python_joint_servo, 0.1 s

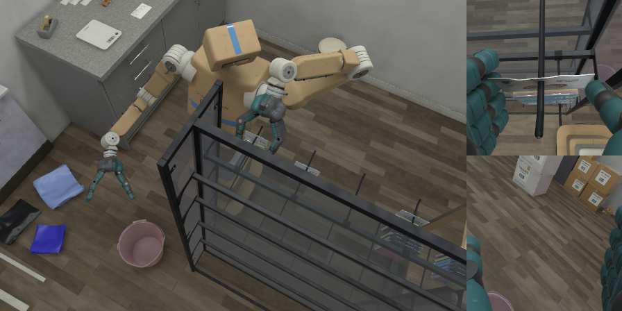R joints 6 29 94 85 -36 11, 630 -264 903, 81 54 -23, 59 -72 38, 156, tips 0 -96 181, 43 93 184, 14 93 184, -14 93 184, -43 93 184. L joints 60 145 138 -46 68 -44, 308 273 1365, 71 6 -71, 1 -100 -7, 103, tips 0 66 180, 43 -63 183, 14 -63 183, -14 -63 183, -43 -63 183. Torso joints 509. Camera 895 418 2385, -44 -17 -88, -46 88 6
right.servo_j([0.096, 0.511, 1.647, 1.476, -0.637, 0.186])
right.gripper.move(0.156)
right.move_thumb(0.000, -0.096, 0.181)
right.move_index(0.043, 0.093, 0.184)
right.move_middle(0.014, 0.093, 0.184)
right.move_ring(-0.014, 0.093, 0.184)
right.move_little(-0.043, 0.093, 0.184)
left.servo_j([1.044, 2.533, 2.413, -0.810, 1.181, -0.772])
left.gripper.move(0.103)
left.move_thumb(0.000, 0.066, 0.180)
left.move_index(0.043, -0.063, 0.183)
left.move_middle(0.014, -0.063, 0.183)
left.move_ring(-0.014, -0.063, 0.183)
left.move_little(-0.043, -0.063, 0.183)
torso.move(0.509)

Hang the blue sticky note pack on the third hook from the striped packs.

right.servo_j([0.097, 0.511, 1.647, 1.477, -0.637, 0.185])
left.servo_j([1.038, 2.525, 2.410, -0.812, 1.184, -0.773])
left.move_index(0.043, -0.063, 0.184)
left.move_middle(0.014, -0.063, 0.184)
left.move_ring(-0.014, -0.063, 0.184)
left.move_little(-0.043, -0.063, 0.184)
